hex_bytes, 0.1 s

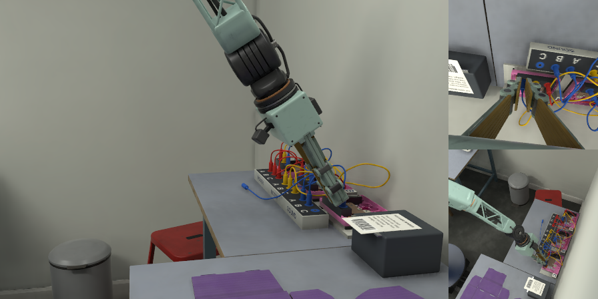R 235 305 956, 53 84 10, -19 0 98, 10. Base. Camera 385, 0 21 98, 100 0 0

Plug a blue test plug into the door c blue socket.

800800800800800800FF4800800800
